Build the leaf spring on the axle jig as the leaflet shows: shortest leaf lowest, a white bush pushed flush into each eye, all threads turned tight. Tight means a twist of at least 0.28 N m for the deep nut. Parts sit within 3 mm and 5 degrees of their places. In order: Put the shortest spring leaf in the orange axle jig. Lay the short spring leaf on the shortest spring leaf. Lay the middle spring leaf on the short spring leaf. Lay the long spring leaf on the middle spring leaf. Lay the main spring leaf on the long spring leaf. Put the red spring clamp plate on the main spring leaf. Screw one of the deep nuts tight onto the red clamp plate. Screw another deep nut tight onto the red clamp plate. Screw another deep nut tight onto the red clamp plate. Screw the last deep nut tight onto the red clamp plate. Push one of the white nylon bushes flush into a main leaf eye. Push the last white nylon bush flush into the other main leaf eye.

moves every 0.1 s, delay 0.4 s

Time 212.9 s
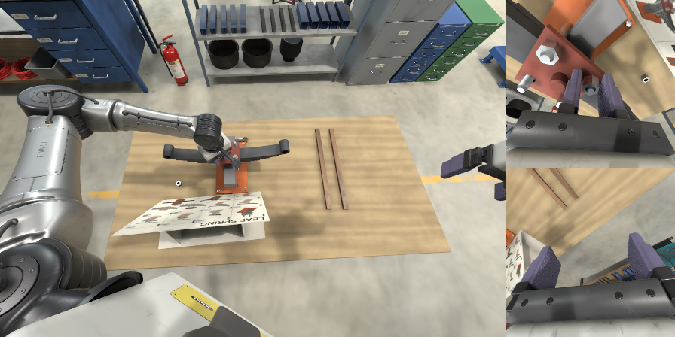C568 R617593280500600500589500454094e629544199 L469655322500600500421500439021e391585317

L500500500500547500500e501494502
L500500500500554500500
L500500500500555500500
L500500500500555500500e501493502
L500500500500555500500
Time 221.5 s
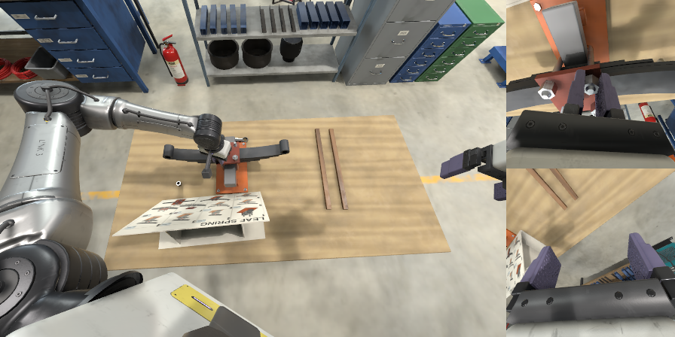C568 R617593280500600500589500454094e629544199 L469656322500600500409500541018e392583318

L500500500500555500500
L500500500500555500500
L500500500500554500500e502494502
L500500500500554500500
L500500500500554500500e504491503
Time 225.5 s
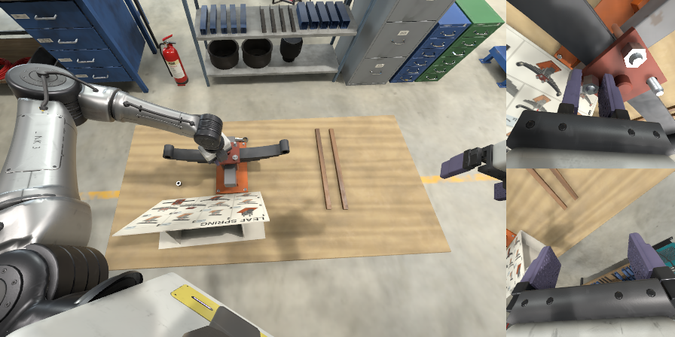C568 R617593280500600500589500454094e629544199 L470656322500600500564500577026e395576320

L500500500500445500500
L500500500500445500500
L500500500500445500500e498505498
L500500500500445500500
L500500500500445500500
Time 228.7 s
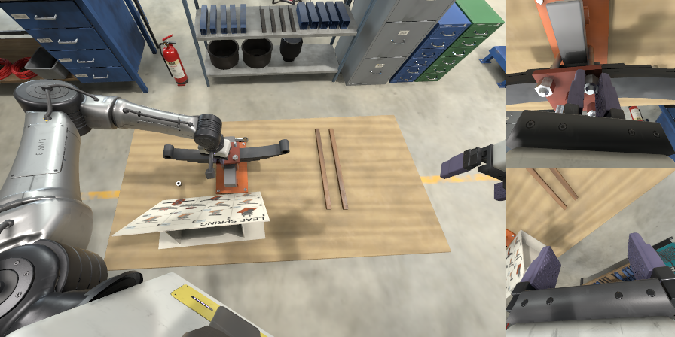C568 R617593280500600500589500454094e629544199 L469656322501600500405501530018e392582318

L499500500501550500500
L499500500501551500500
L499500500500551500500
L499500500500550500500e503494502
L499500500501550500500
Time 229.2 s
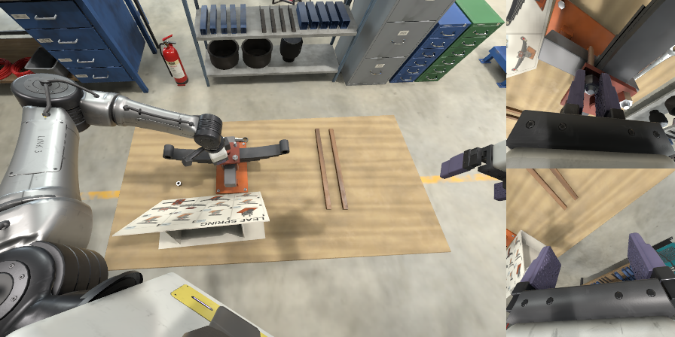C568 R617593280500600500589500454094e629544199 L470656322500600500467501594018e394579319

L499500500501551500500
L499500500500550500500e502493502
L500500501500543500500
L500500501500535500500
L500500501501530500500
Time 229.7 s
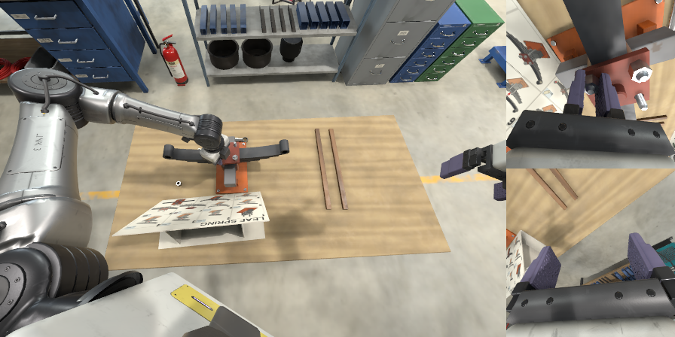C568 R617593280500600500589500454094e629544199 L470656322500600500556500583018e395577320

L500500501501528500500
L500500501500519500500
hold
hold
L500500501501511500500e501496501
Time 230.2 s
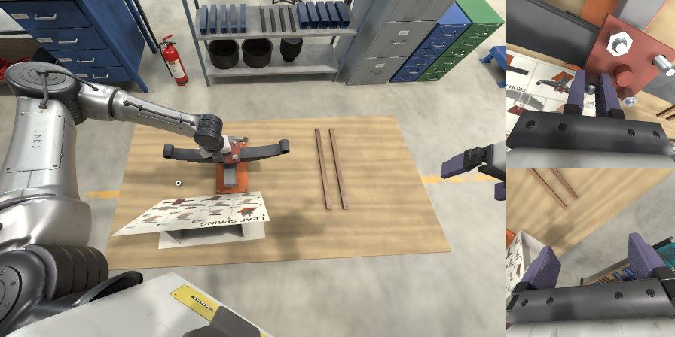C568 R617593280500600500589500454094e629544199 L469656322500600500597500524018e396574321

L500500501501523500500
L500500501500528500500
L500500501500527500500
L500500501500517500500
hold
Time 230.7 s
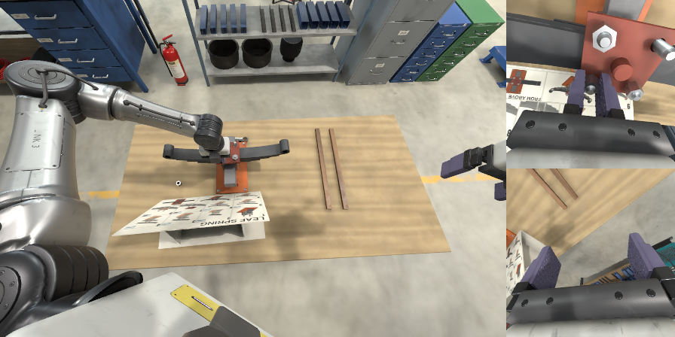C568 R617593280500600500589500454094e629543199 L469656322500600500600500501018e396574321

hold
L500500501501512500500
L500500501501524500500e504494502
L500501501500529500500
L500501501500527500500
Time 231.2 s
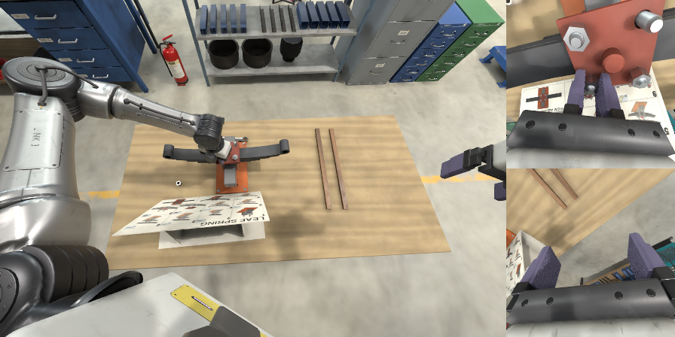C568 R617593280500600500589500454094e629544199 L469656322500600500594500467018e397573321

L500501501500518500500
hold
hold
hold
L500501500501513500500
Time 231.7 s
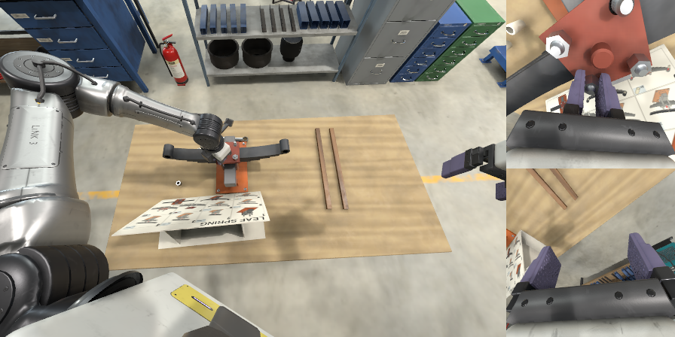C568 R617593280500600500589500454094e629543199 L469655322500600500577500436018e398570322

L500501500501524500500
L500501500500529500500
L500501500500528500500
L500501500500519500500
hold
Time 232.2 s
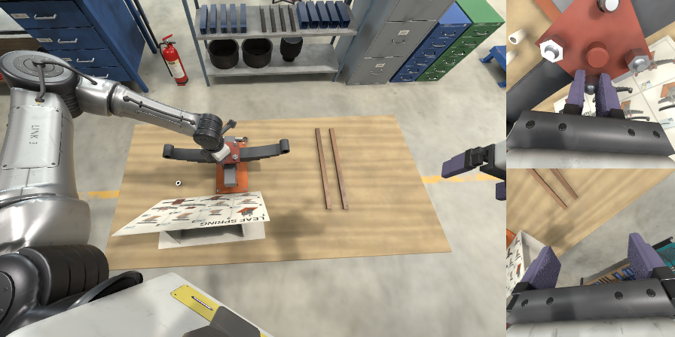C568 R617593280500600500589500454094e629543199 L469655322500600500569500428018e398570322

hold
hold
L500501500500502500510
L500501500500502500508
hold
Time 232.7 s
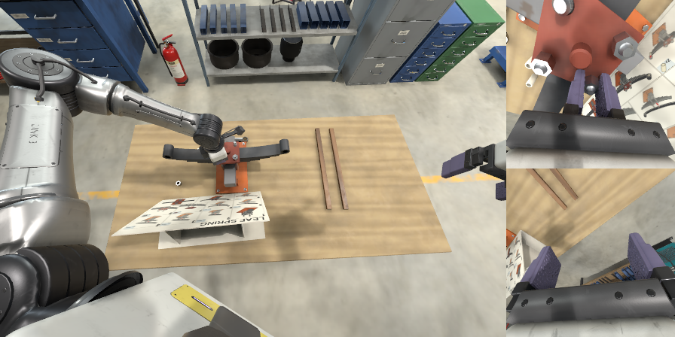C568 R617593280500600500589500454094e629543199 L469655322500600500540500408019e398569322

hold
L500500500
hold
L500494500
L500485500
L500474500e494485497
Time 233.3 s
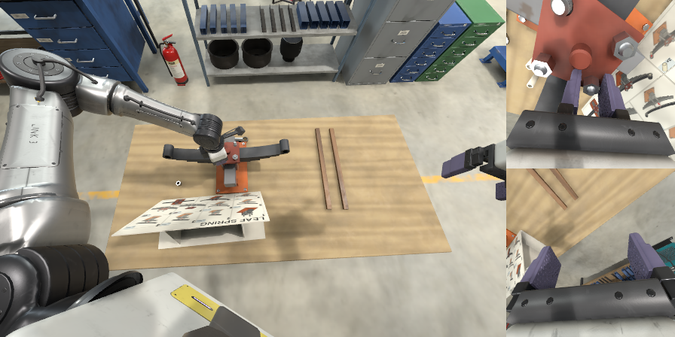C568 R617593280500600500589500454094e629543199 L469656322500600500539500408027e398569322

L500463501e492479496
L500458500
L500458500
L500464500
L500472500
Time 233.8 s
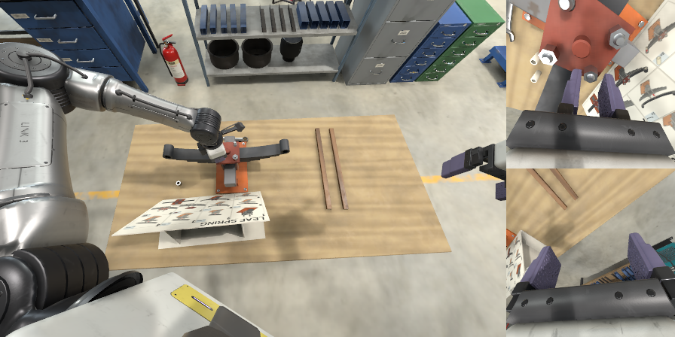C568 R617593280500600500589500454094e629544199 L469648322500600500538500408027e397566322

L500483500
hold
hold
hold
hold
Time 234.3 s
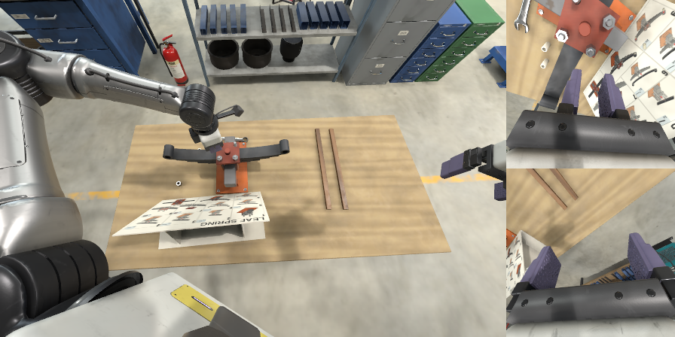C568 R617593280500600500589500454094e629544199 L469629322500600500538500408027e392558319

hold
L500500500500499500500
L499500499500496500500
L497501499500493499500
L496502499499489499500
L495502499498486499500
L493501498498482498500e489508494
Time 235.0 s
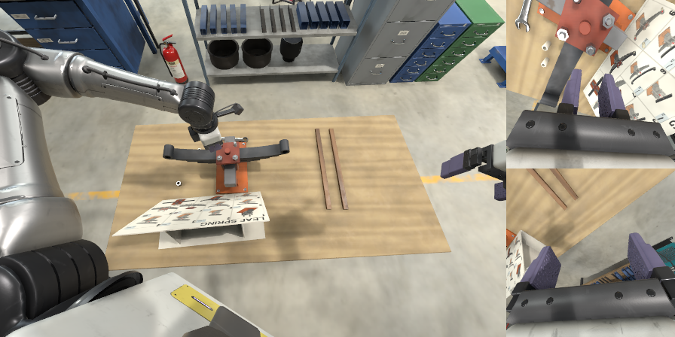C568 R617593280500600500589500454094e629544199 L469629322500600500539500408027e392557319

L491502498498478498500e484512492
L489503497497475498500e485512491
L488503498497472499500e483512490
L486502498497469499500e481510488
L483502498496466499500e478511485
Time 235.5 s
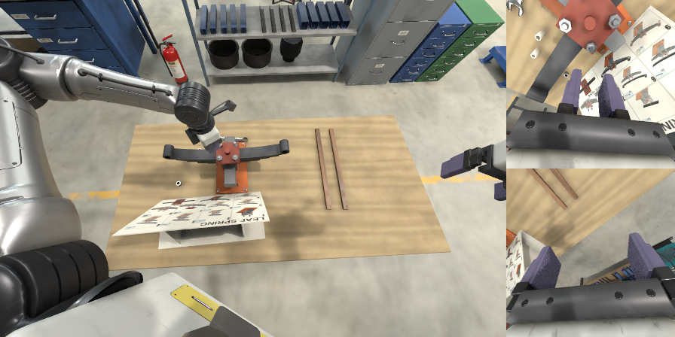C568 R617593280500600500589500454094e629544199 L467629322503600498558497419027e388559317

L481502498496464499500e477511484
L480502498496462500500e479510482
L479501498496461501500e479507480
L476501498495459501500e478507478
L474500498496458501500e478505476
